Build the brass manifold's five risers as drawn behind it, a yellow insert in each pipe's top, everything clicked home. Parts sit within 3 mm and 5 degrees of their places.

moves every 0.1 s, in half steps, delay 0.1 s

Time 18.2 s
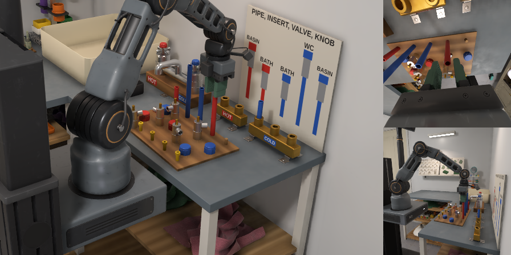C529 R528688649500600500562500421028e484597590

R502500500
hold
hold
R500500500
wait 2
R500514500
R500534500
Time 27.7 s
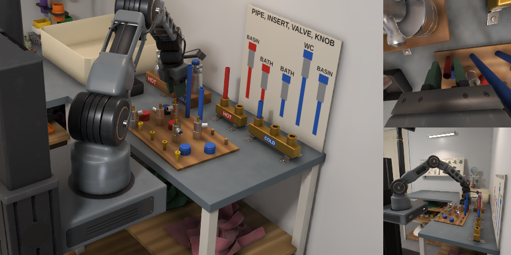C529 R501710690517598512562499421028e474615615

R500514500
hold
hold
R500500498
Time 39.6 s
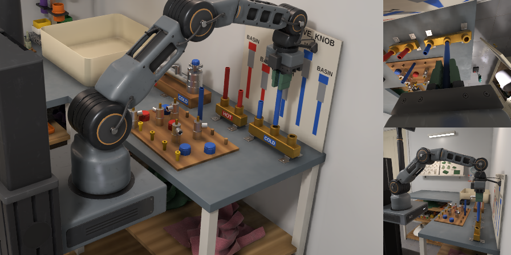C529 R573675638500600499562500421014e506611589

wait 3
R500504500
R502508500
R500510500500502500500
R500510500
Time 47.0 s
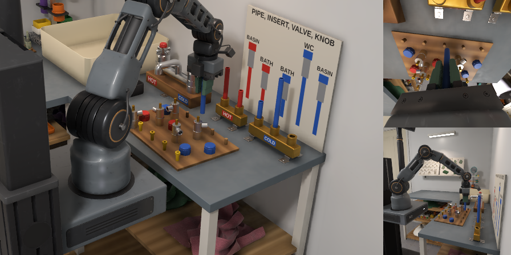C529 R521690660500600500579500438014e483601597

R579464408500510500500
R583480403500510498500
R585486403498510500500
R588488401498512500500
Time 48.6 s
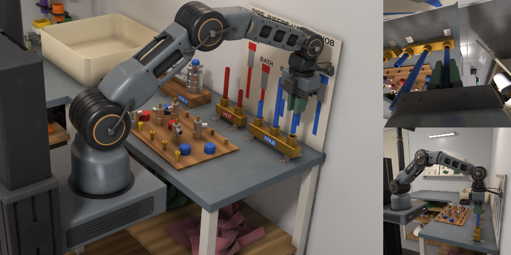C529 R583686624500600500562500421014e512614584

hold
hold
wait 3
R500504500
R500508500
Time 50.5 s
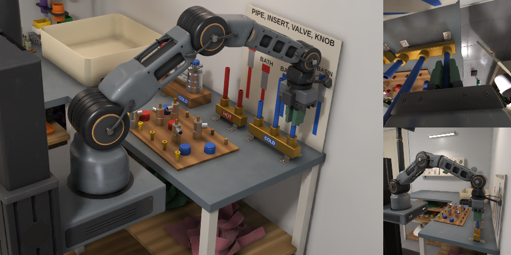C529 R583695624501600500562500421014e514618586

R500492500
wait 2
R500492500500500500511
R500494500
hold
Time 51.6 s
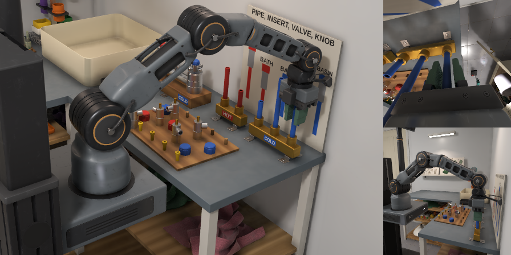C529 R583694624500600500562499421025e514617585

R500484500
R498468500
R496442496500498500500
R489418491
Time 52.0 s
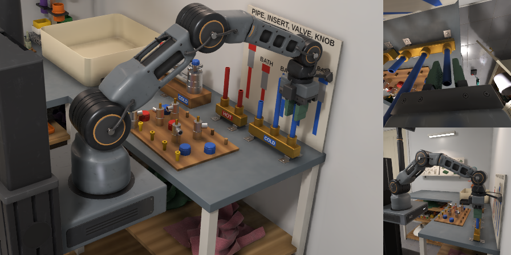C529 R583687624500600500562499422025e512614584

R474412479500496500500
R455424469500494500503
R432456460500494502500
R412490458500494502500
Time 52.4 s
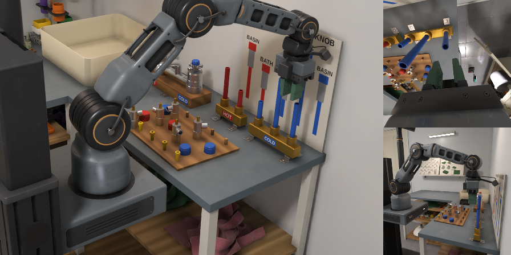C529 R575672619501600500565499424025e505605580

R396514476500494500500
R385528499500492500500
R383536517500492502500
R386540527500492502500
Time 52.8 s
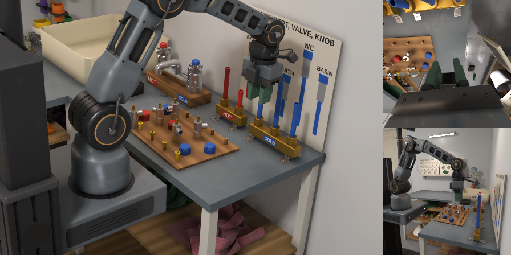C529 R549677616500600500569500428028e486591573

R389540534500492500500
R389540536500492500500
R389542538500492502500
R391542540500492502500
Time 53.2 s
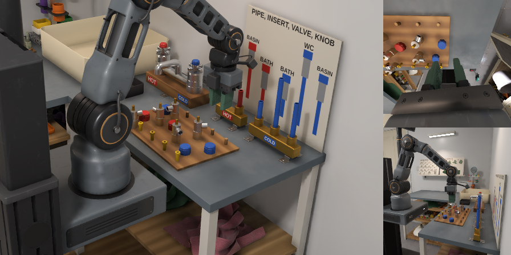C529 R527685622501600500573499432028e478588573

R391542540500494502500
R391542540500494502500
R391544540500492502500
R395548538500494500500
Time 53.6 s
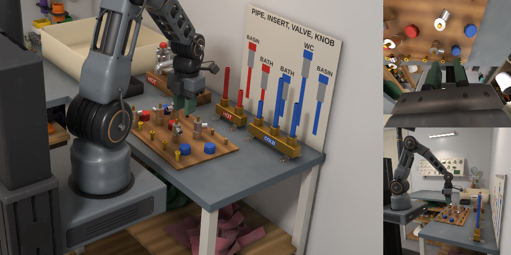C529 R503694631500600499577499436028e472588576

R410554532502496500500
R431558524502496502500
R456556517500496502500
R477550511
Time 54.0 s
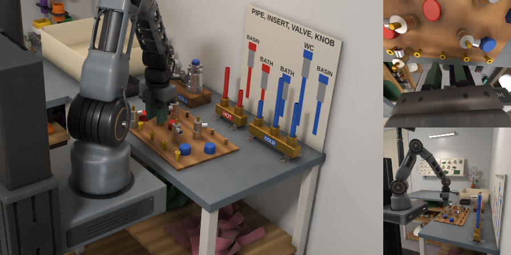C529 R485706637500600500579500439028e468590585

R489534505
R498518502
R500510500
R500506502
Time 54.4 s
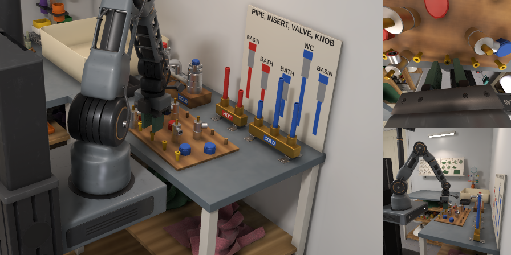C529 R483713638500600500579500439028e469594591

R500504500
hold
hold
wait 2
R500506500
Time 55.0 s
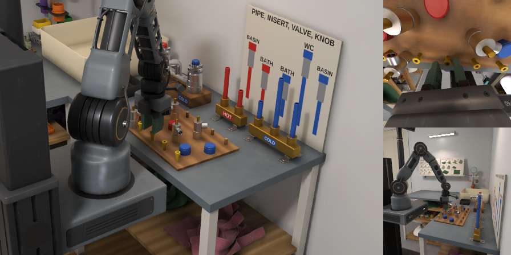C529 R483713638500600500579500439028e469594592

R500514498
R502516498
R502514500500498500481
R500510500
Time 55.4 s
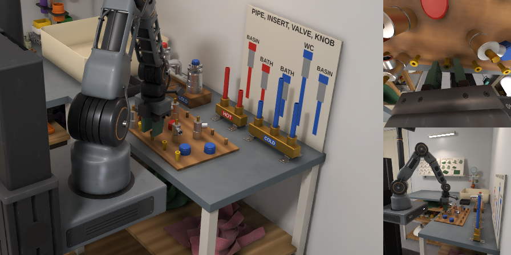C529 R483716638500600500580500439028e470595594

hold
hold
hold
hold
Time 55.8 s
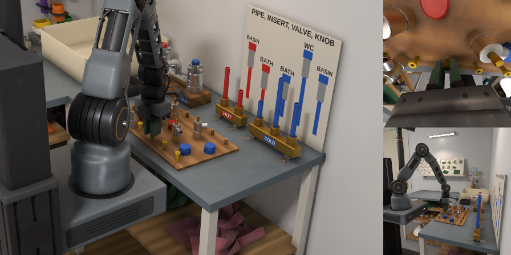C529 R483717638500600500580500440014e470596595

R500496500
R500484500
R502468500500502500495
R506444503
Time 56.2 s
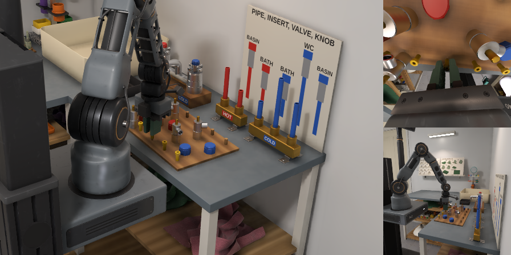C529 R483713638500600500580500439013e469594592

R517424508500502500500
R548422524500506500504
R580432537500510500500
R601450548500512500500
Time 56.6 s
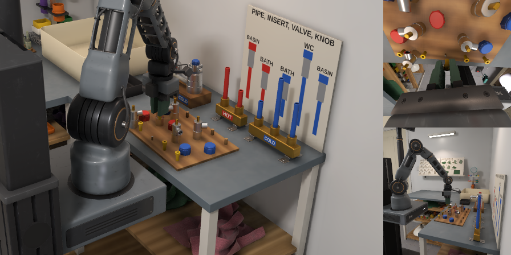C529 R491699641500600500577500437014e469590585

R609464551500512500500
R611472553500512500500
R613476553500514498500
R613476553500514498500
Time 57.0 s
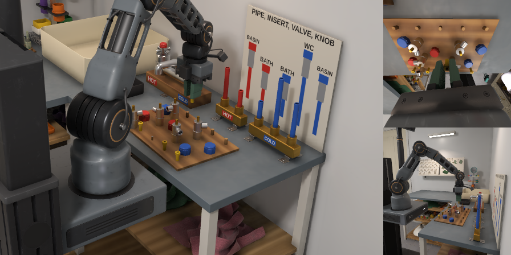C529 R515690653499600500571500430013e478595590

R611476553500512498500
R601480550500510500500
R590486544502510500500
R575494535502508498500
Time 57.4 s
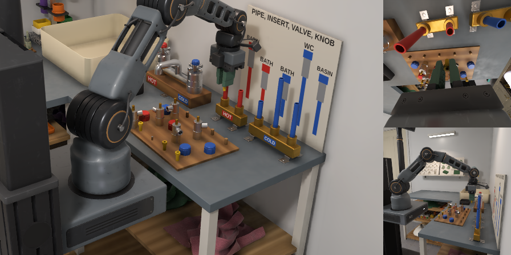C529 R538685664499600499564500423013e490606599

R557500527500504498500
R534506518
R515510508
R504508502
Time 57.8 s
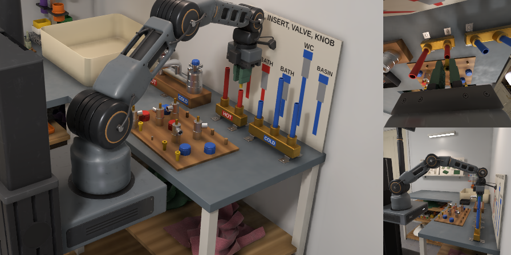C529 R549686669500600500562500421013e497617604

R500506500500502500500
hold
R500502500
hold
hold
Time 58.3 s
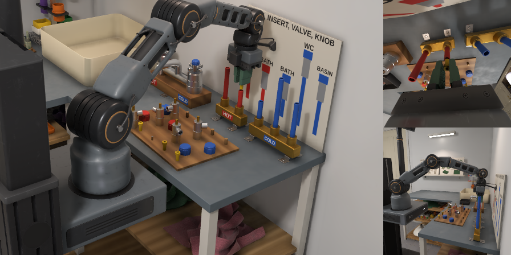C529 R549687669500600500561500421013e498618605

hold
R498500500
R498504500
R500506498
R500510498
R500512500
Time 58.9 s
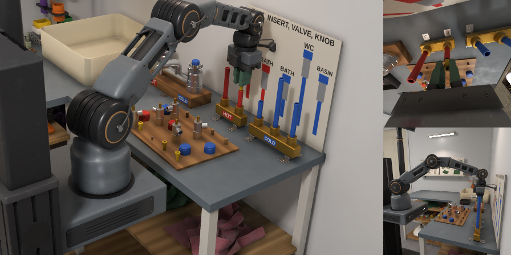C529 R549688669500600500561500421013e498618605

R500512500
R500510500
R500510500
R500510500
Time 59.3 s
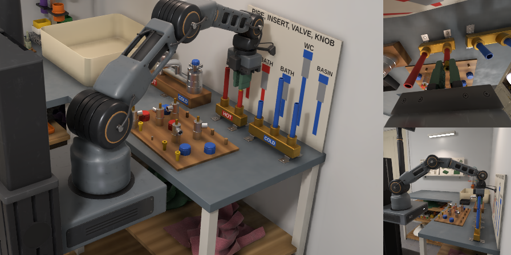C529 R549690669500600500561500421013e498618605

R500510500
R500512500
R500510500500500500512
hold
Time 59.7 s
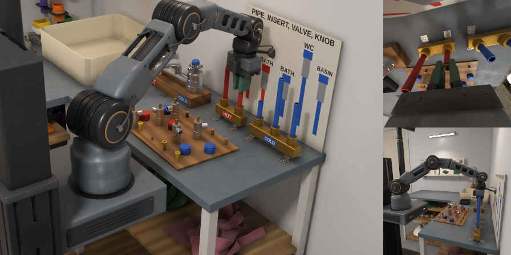C529 R549693669500600500561500421013e499619605

hold
hold
hold
hold
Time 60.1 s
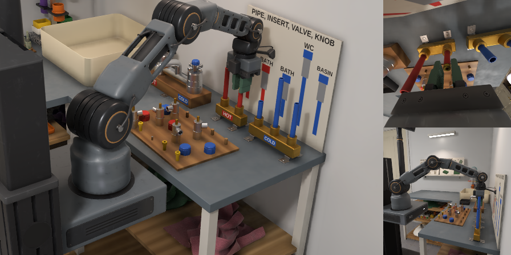C529 R549693669500600500561500421024e499619605

hold
hold
R498488500500494500500
R492476499500488500500
R468472494500470500500
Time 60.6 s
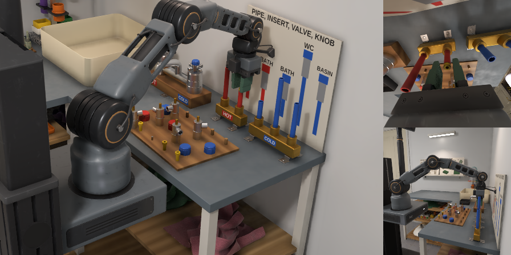C529 R549691669500600500564500423025e498619605

R443476491500452500514
R429486490502438500500
R425496489500430500500
R427504490500428500500
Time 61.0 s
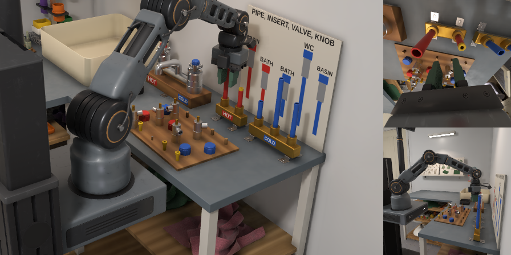C529 R536687667500600500588500453025e492610602

R429508490500428500500
R435510491500426500500
R437510491500426500500
R439510491500428500500
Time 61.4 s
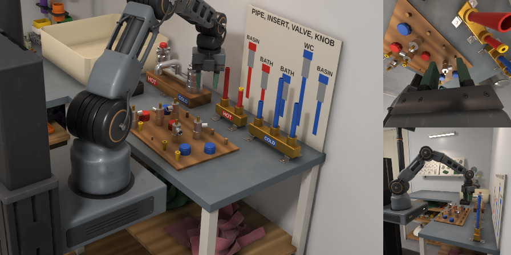C529 R520689665500600500600500508039e484603599

R439508491500428500500
R439508491500426500500
R439510491500426500500
R439510491500428500500
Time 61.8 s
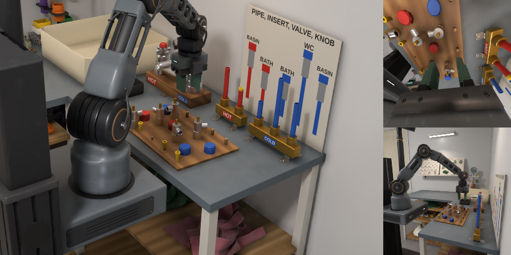C529 R507691662500600500580500560039e477599597

R441510491500428500500
R439510491500428500500
R437510491500426500500
R433510490500426500500
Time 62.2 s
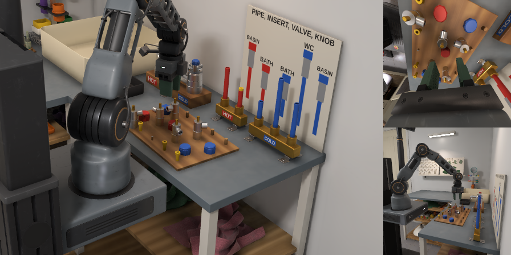C529 R491694660501600500529500596039e470596595

R431512488500428500500
R427516488500430502500
R425518489500432502500
R434518493500444500500
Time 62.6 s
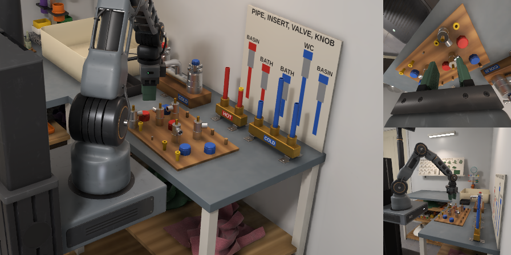C529 R477697658500600500481500598039e466594594

R451518492500458500500
R472516495500476500500
R490512499500490500500
R498508500500496502500
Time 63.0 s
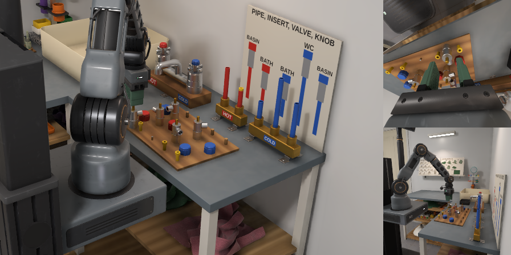C529 R468701657501600500455500589039e461594594

R500506500
R500504500500500500500
hold
hold
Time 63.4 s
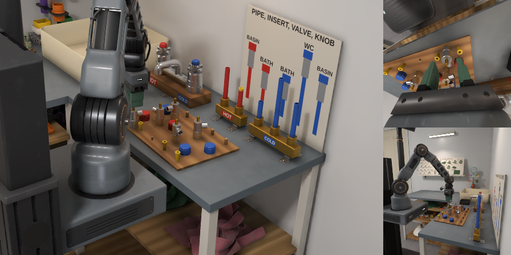C529 R468702657500600500454500589039e462595595

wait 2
R502508498500496500500
R502518498500492500500
R502534500500490500500
R500544500502490500500
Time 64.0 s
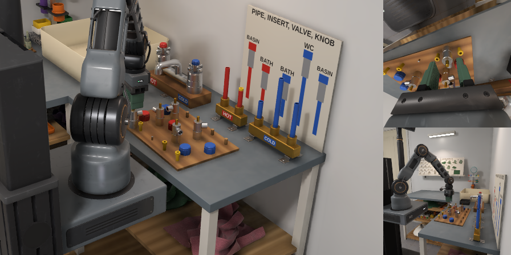C529 R468704657500600500451500587039e462596596

R500540498500494500500
R500526498500498500473
R500512500
hold
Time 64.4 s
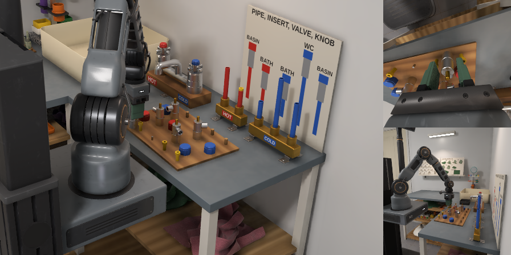C529 R468712657500600500447500585039e462599601

hold
hold
hold
hold
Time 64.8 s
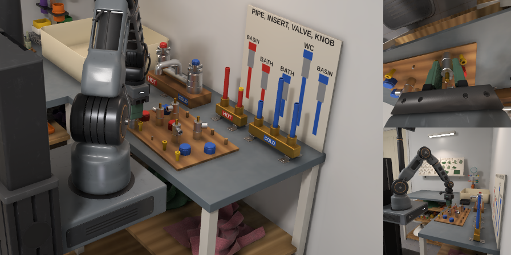C529 R468712657500600500447500585025e462599601

hold
R500498500
R502486500500504500500
R502470500500512500500
R504446500500530500500
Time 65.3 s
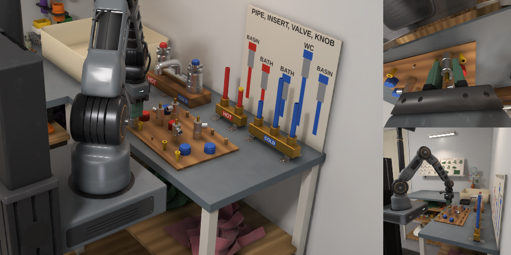C529 R468710657500600500449500586024e462599601

R510424501500548500500
R522412504500562500500
R534414506500570500500
R545426507498574502500
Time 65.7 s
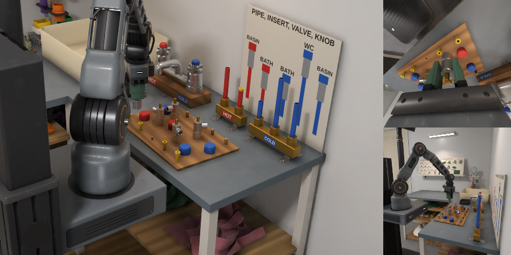C529 R472694657500600501487499599024e462593592

R555440508498576502500
R565456509500576500500
R571470510500576500500
R573482510500576500500
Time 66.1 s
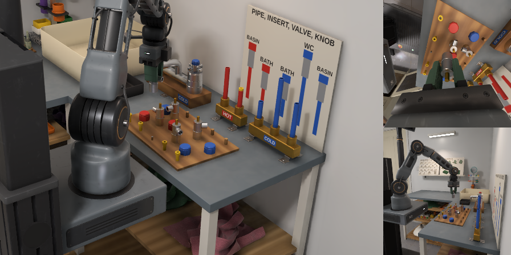C529 R485681659500600500544500590024e465591587

R575490513498574500500
R573494512498574500500
R573496510500576500500
R575496511500576498500
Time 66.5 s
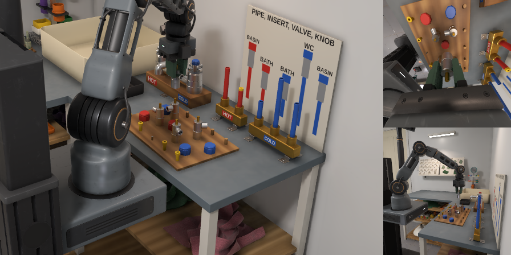C529 R501679662499600500586501551024e472594590

R575496511500576500500
R575496511500576500500
R577494511500576500500
R581494513500574500500
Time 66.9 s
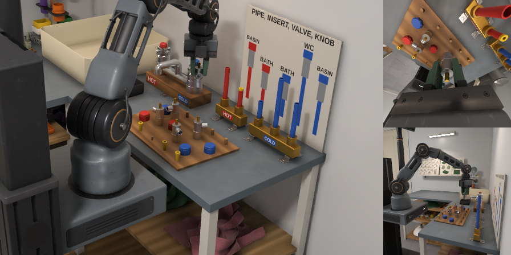C529 R518678664500600500600500495024e479598594

R585496514500574500500
R591498512500574500500
R591498512500570500500
R579504511500556498500
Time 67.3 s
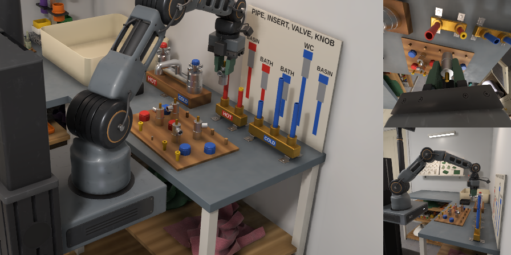C529 R537677667499600500581501442024e489606599

R561508509500540498500
R536508506500524500500
R514510504500512500500
R504508500
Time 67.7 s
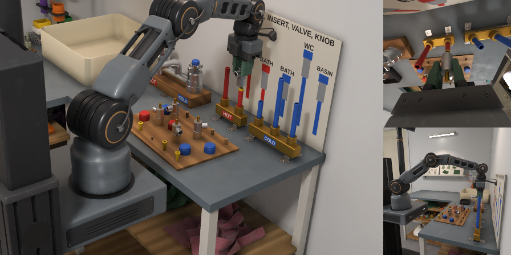C529 R549679669500600500563500422024e497615603

R500506500500502500500
hold
hold
hold
hold
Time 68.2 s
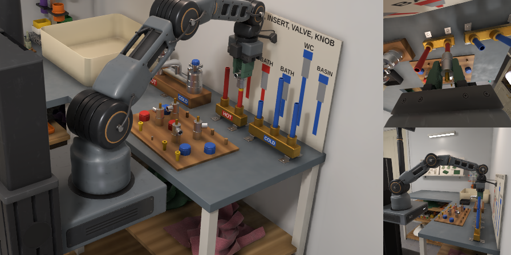C529 R549680669500600500561500421024e497616604

hold
R502502498
R502504498500502500500
R502506498
R500510500
R500516500
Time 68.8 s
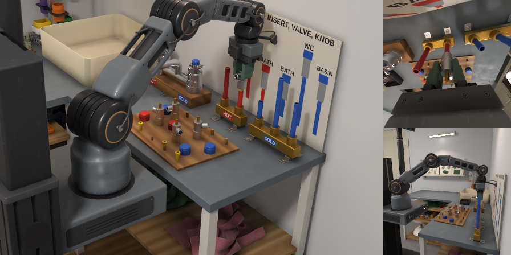C529 R549681669500600500561500421024e497616604

R500520500
R500522500
R500522500
R500524500
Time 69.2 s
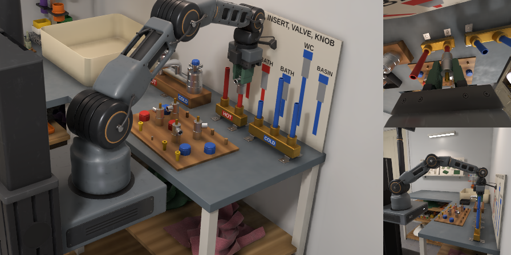C529 R549685669500600500561500421024e498617604

R500530500
R500538498
R500544500
R500518500
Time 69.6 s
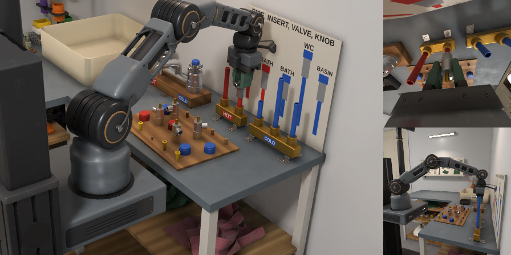C529 R549688669500600501561500421024e498618605

R500496500
R500490498
hold
hold
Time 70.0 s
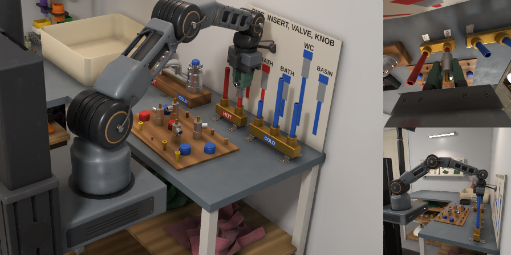C529 R549688669500600500561500421024e498618605

R500492500500500500512
hold
R500494498
R498498498
hold
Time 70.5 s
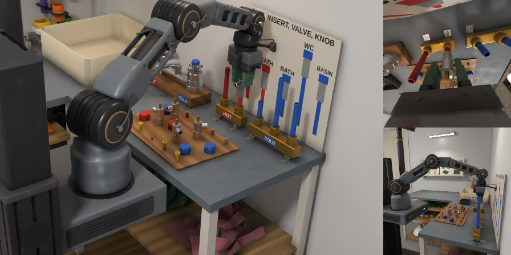C529 R549687669500600500561500421036e498618604

hold
R500498500
R500496500
R498484500
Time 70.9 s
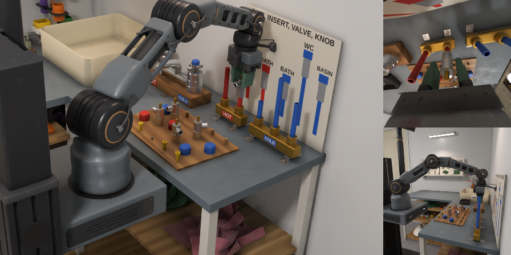C529 R549687669500600500561500421036e498618604

R493472495
R472462479
R448462462500500500492
R419480451
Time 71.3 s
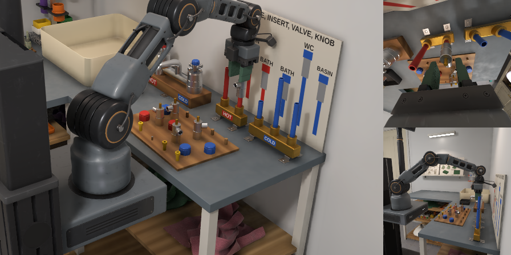C529 R545681665500600500561500421036e496613602

R399504450
R387522467
R381534488
R381542505
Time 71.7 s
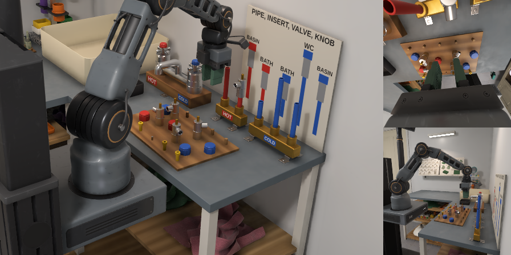C529 R522683657500600501561500421028e483598592

R382544511
R383546517
R383546519
R385548519
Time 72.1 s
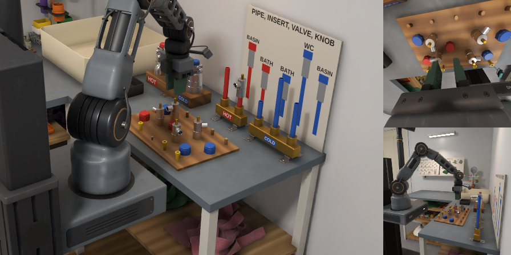C529 R496693660500600500561500421028e473595593

R387550519
R397550517
R412550514
R436548511
